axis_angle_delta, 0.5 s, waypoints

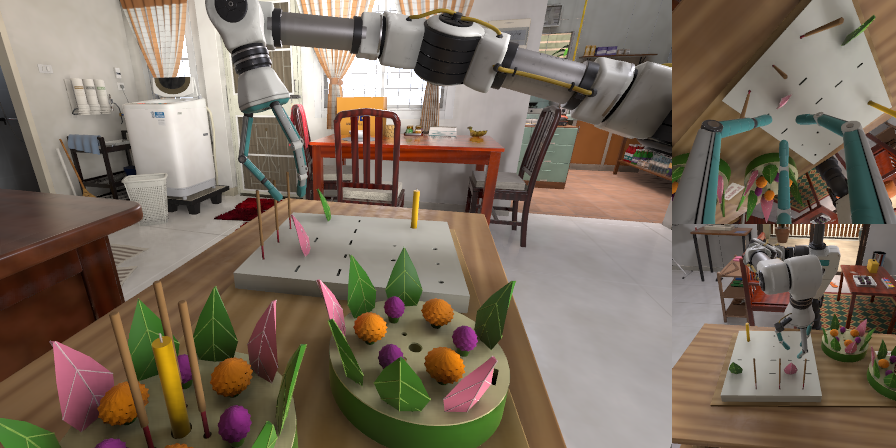R 704 -114 949, -27 -1 -96, -91 -31 26, 42, tips 0 -28 200, 24 14 199, -23 13 199. Camera 490 442 1105, 22 -91 -35, -97 -23 0

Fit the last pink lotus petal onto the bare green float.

position: 0.5 -1.4 -6.3; rotation: -0.30 0.15 -0.94 16.1; gripper: 4.2; thumb: 0.0 0.0 0.0; index: -0.1 0.0 0.0; middle: 0.0 0.0 0.0
